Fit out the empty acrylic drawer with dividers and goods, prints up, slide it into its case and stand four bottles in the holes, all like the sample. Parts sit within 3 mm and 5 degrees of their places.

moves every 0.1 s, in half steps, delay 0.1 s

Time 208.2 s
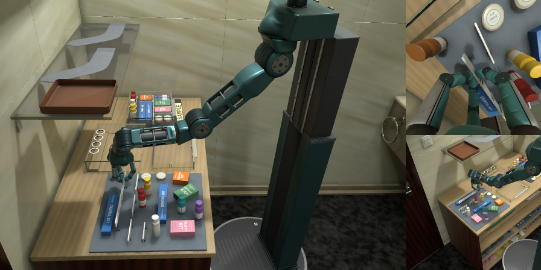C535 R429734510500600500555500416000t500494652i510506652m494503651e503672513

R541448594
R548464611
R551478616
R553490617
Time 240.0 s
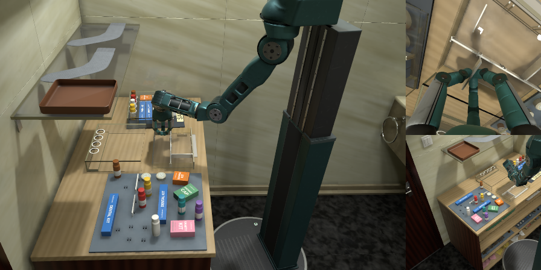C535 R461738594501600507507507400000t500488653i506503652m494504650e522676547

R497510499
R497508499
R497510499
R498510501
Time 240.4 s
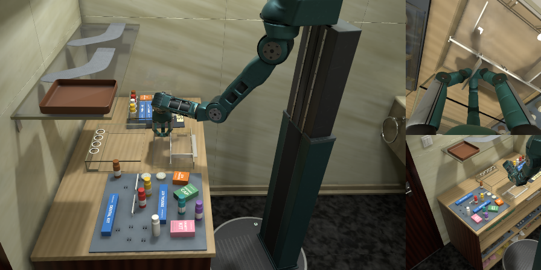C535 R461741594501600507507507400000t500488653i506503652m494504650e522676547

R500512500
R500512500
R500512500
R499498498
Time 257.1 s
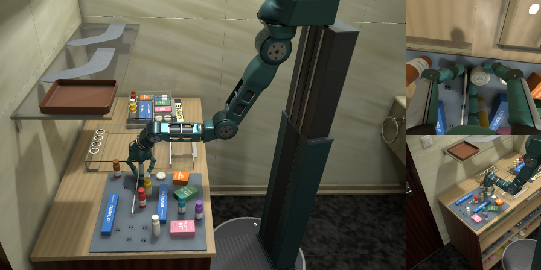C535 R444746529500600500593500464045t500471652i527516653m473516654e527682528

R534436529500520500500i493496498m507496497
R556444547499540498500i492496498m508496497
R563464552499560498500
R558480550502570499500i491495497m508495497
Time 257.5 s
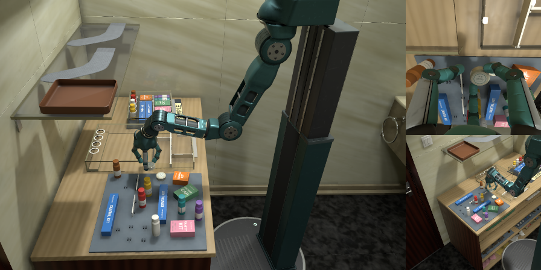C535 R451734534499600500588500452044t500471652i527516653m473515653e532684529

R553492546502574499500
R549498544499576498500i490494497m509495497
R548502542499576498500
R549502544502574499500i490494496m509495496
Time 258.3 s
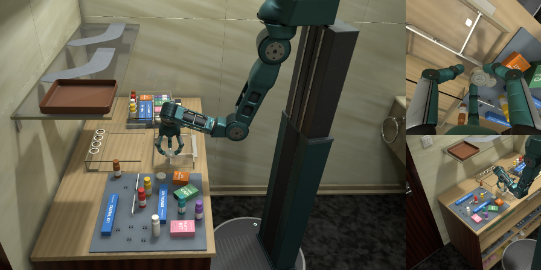C535 R473732553499600499501499400044t500471652i527515653m473515653e539686532

R530522525501536497500
R515522510502518499500i488493495m512493495
R504514503500506500500
hold
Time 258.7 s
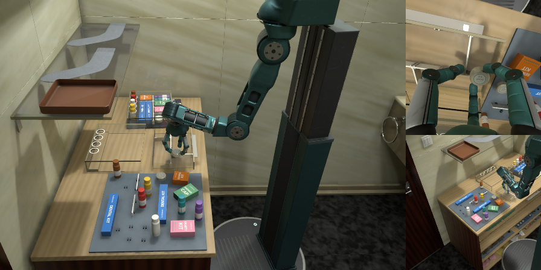C535 R480736559500600500473500404044t500471652i526515653m473515653e540686533

Ri487493495m513493495
hold
R499500498m513492495
R503510496i487492495m514492495
R503518494502500499500
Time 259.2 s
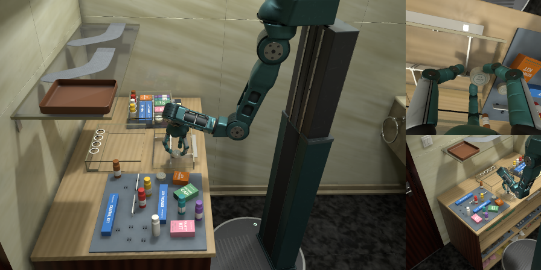C535 R480737559500600499472499404044t500471652i526515653m473515653e540686533

R503522494i486492495
R501522497m515491495
R500518500i486492494
R500510500t500497500i489493495m512493495
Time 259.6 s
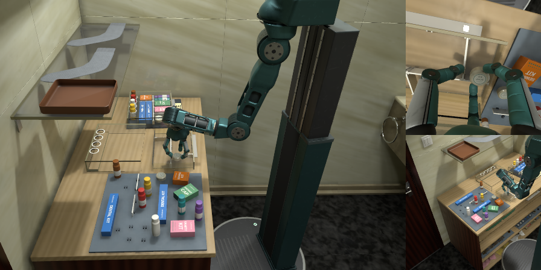C535 R481741558501600500472500404044t500471652i526515653m473515653e541686533

R500504500t500493500i493496495m508495495
Ri494496495m507496495
Ri494497496m506496496
Ri495497497m505497497
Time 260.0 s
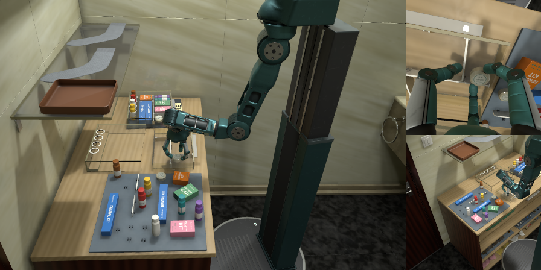C535 R481742558501600500472500404048t500465652i527516651m473515651e541686533

Ri496497498m504497498
Ri496498499m504498499
Ri497498500m503498499
Ri498499500m502499500
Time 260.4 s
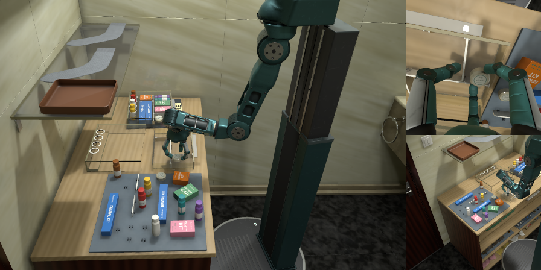C535 R481742558500600500472500404050t500464652i527516650m473516651e541686533

Ri498499500
Ri499499500m501500500
Rt500499500i500500501m500500501
Rt500498500i502501501m498501501
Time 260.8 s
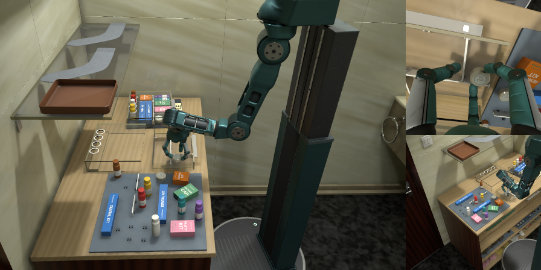C535 R481742558500600500472500404051t500464652i528516651m472516651e541686533

Ri502501501m497502501
Ri503502500m496502500
Ri503502500
hold
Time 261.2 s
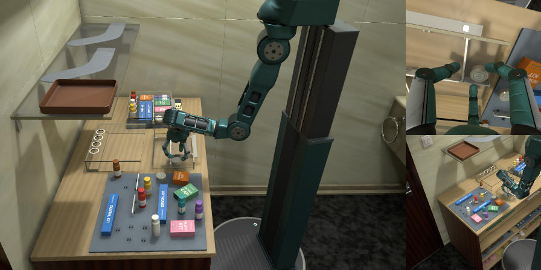C535 R481742558500600500472500404057t500462652i531518652m469518652e541686533

Ri502501500m499501500
hold
hold
R500488500
R499478498500496500500
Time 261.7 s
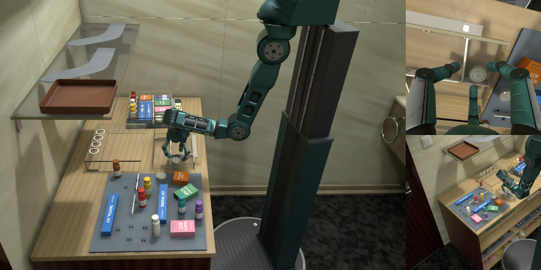C535 R481742558501600500472500404059t500462652i533519652m467519652e541686533

R493478492500476500500
R488484486500456500500t500503500i498499500m502499500
R490492485500456500500t500505500i496498500m504498500
R491500489499468503500t500505500
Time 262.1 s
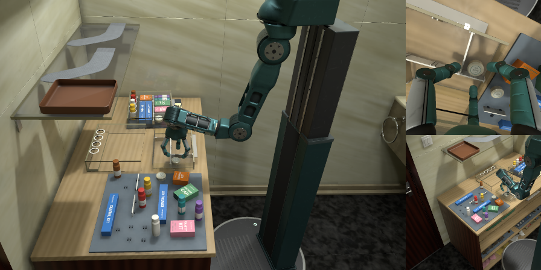C535 R479738556500600500492500400057t500464652i532519652m468518652e542687532

R494502494499482503500t500505500i496498500m504498500
Rt500505500i496498500m504498500
Rt500505500i496498500
Rt500505500i496498500m504498500
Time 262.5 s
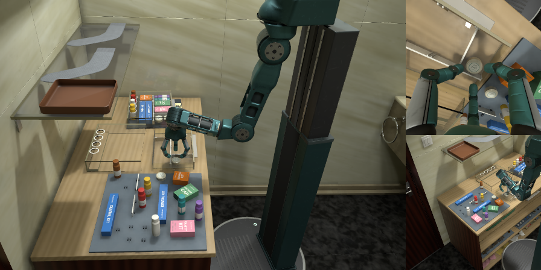C535 R478738555499600500504500400045t500470652i528516652m473516652e544687532

Rt500505500i496498500m504498500
Rt500505500i496498500
Rt500505500i496498500m504498500
Rt500505500i496498500
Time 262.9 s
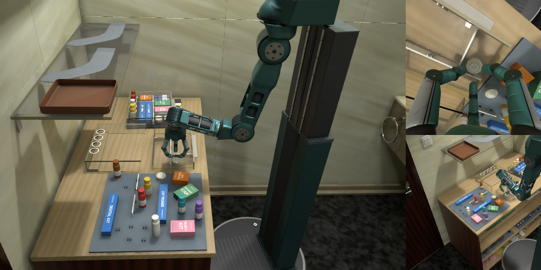C535 R478738555499600500503500400035t500477652i523513652m477513652e544687532

Rt500505500i496498500m504498500
Rt500505500i496498500m504498500
Rt500505500i496498500m504498500
Rt500505500i496498500m504498500
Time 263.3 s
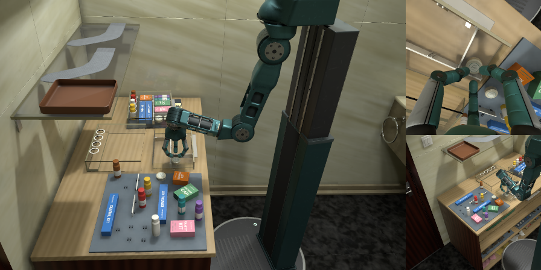C535 R478738555499600500503500400024t500483652i519511652m481511652e544687532

Rt500505500i496498500m504498500
Rt500505500i496498500m504498500
Rt500505500i496498500m504498500
R500504500t500505500i496498500m504498500
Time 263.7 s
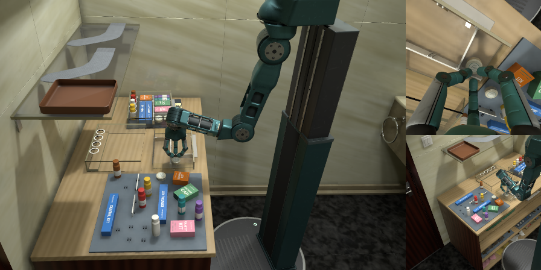C535 R478738555499600500503500400013t500490652i514508652m486508652e544687532

R500516500t500505500i496498500m504498500
R502526499i496498500m504498500
R502522499t500502500i496498500m504498500
R500514500i496497500m504498500
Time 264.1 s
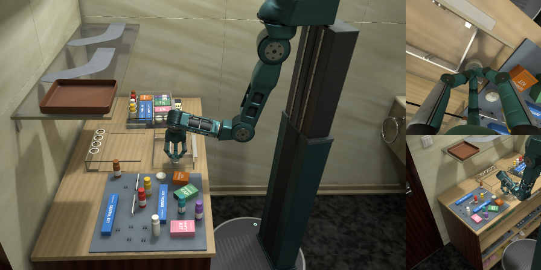C535 R478742555499600500503500400003t500495653i510506653m490506653e545687532

R500510500i495497500m505497500
R500508500i494497499m505497499
Rt500504499i496497498m504498498
Rt500506497i494497496m506497496
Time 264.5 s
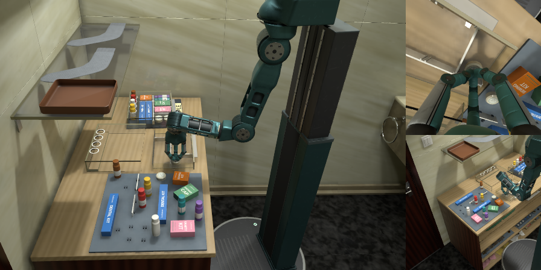C535 R478743555499600500503500400000t500493653i507504654m492505654e545687532

hold
Rt500516491i481489487m519489487
Rt500526482i469482473m531482474
R506502499t500531476i463479464m536479465
R511502499
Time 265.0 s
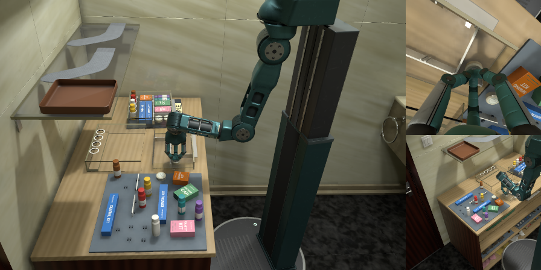C535 R478744555499600500503500400000t500495653i506503652m494503652e545687532

hold
Ri465480466
hold
hold
R500490500t500528479i467481469m532482470
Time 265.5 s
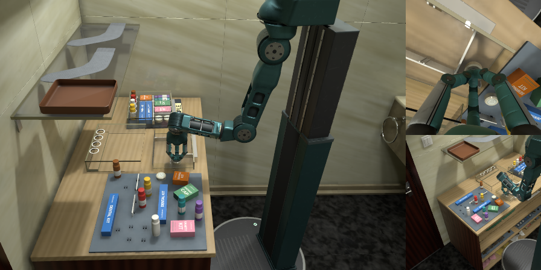C535 R479744555499600500503500400000t500495652i506503652m494503652e546688532

R500478500t500524482i472484474m528484474
R502464495t500509491i485491486m515492486
R506456483500498500500t500480499i513508499m487508499
R517456456500488500500t500461501i532519502m468519502
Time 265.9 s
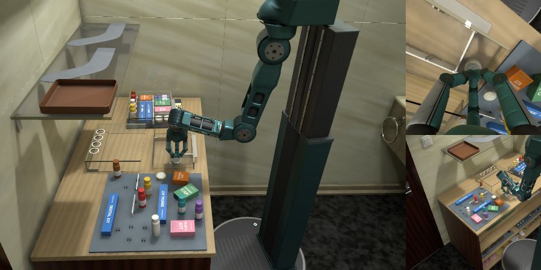C535 R480738554499600500503500400000t500493651i506504651m494504650e546688531

R528464427500478500500t500464502i535520503m465520503
R537480406500466500500t500476501m475514502
R540494403499458498500t500491500i511506500
R535506414499460498500t500497500m497502500
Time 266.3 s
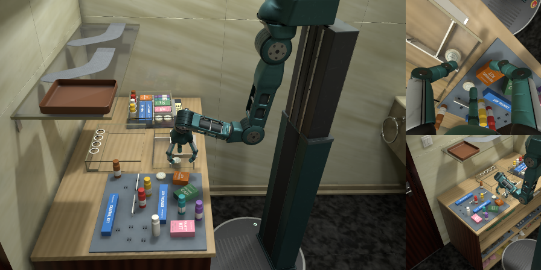C535 R486732538499600500522501402074t500455653i539523653m461523653e553689529

R526510431499470498500
R516514455497482499500i499500500
R508514477497490499500t500501500m501500500
R502510492
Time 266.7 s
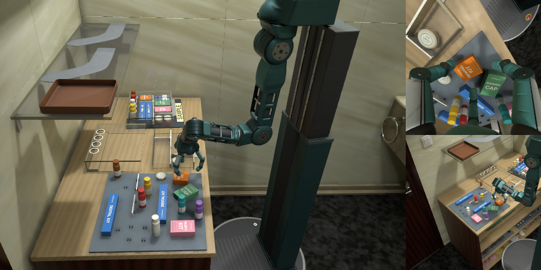C535 R491734526500600500540500408077t500453653i541523653m459523653e560689530

R501504497500498500500
hold
hold
R500518500
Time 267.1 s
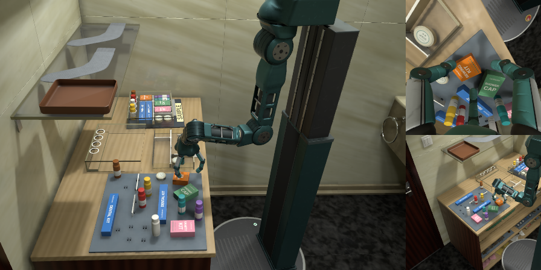C535 R491735525500600500542500409076t500454653i540523653m460523653e560689530

R500534500
R500542500
R500540500
R500532500
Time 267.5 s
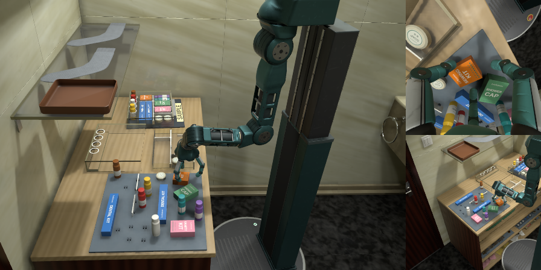C535 R491742525500600500542500409076t500454653i540523653m460523653e561689530

R500522500
hold
hold
R500500500
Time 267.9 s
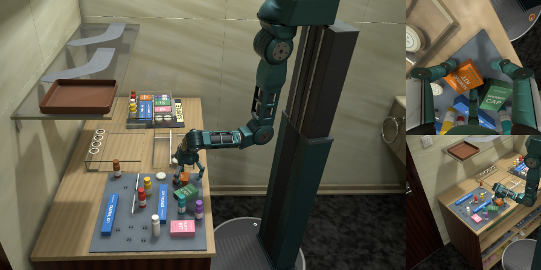C535 R491746525500600500542500409076t500454653i540523653m460523653e561689530

Rt500505500i495497500m505497500
hold
Rt500505500i495497500m505497500
Rt500505500i495497500m505497500
Rt500502500i498499500m502499500
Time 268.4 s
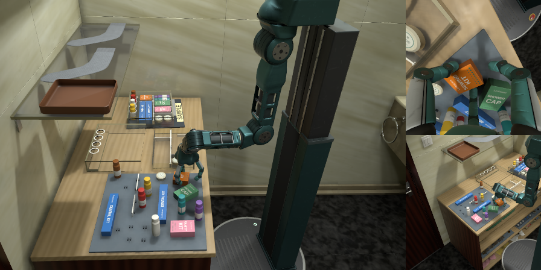C535 R491746525500600500542500409065t500459653i535520653m465520653e561689530

Rt500504499i495497498m505497498
Rt500506498i493496497m508495497
hold
Rt500507498i495497499m508496498
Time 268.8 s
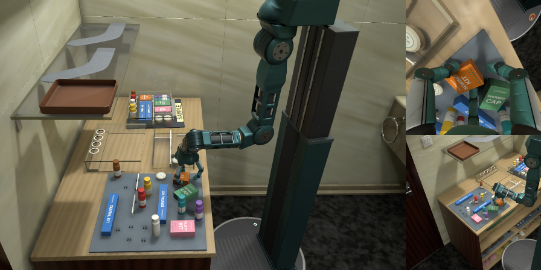C535 R491746525500600500542500409057t500461652i529517651m467519652e561689530

Rt500507499m507496499
Rt500506499i499499500
hold
hold
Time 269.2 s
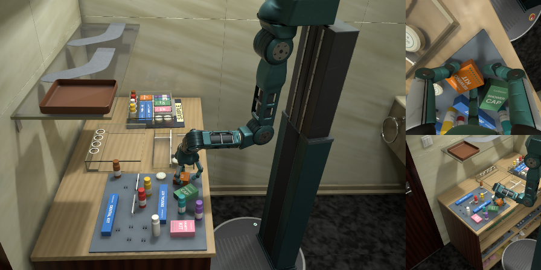C535 R491746525500600500542500409055t500462652i526515650m466519652e561689530

R500488500
R499472503
R496450514
R490434531
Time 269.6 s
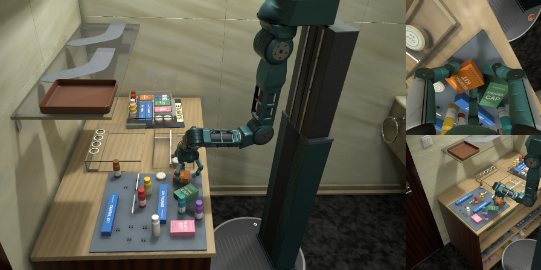C535 R491742526500600500542500409055t500462652i526515650m466519652e561689530

R478436567499498498500
R468448603501496497500
R459466624502494499500
R456482627503492501500
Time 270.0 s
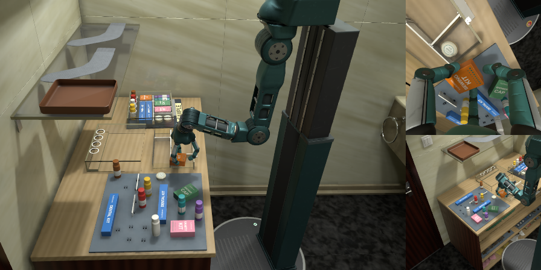C535 R486730541501600499543499410055t500462652i526515650m466519652e558689530

R457492629501492502500
R458498631500490500500
R458500631502490499500
R457502629503490501500
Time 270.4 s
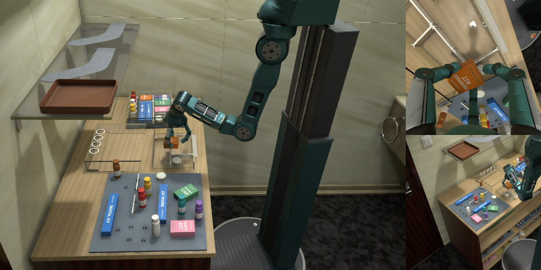C535 R477728569501600499549499413055t500462652i526515650m466519652e547688534

R457506629503490501500
R458510626503492501500
R463516610501494502500
R471520584501496502500
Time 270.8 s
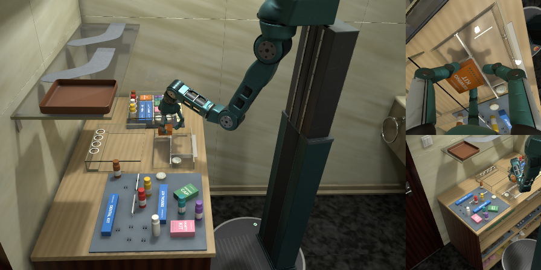C535 R468729595501600500554499416055t500462652i526515650m466519652e534683545

R482524549
R490522519501498502500
R497514504
hold
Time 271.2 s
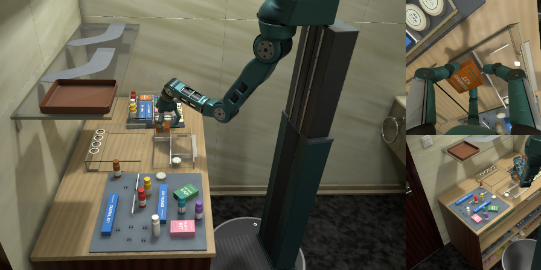C535 R465734604500600500556499417055t500462652i526515650m466519652e529679552

hold
hold
R495512498
R492522498502498499500
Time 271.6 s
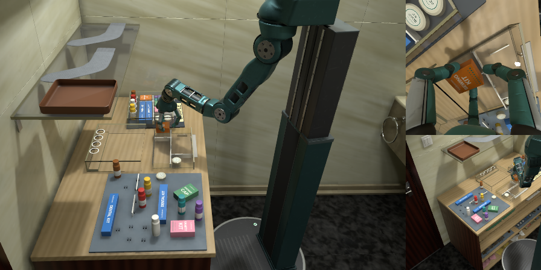C535 R465734604500600500556500417055t500462652i526515650m466519652e529680552

R495526498
R499524498
R500518500
R500512500t500504499m506497498
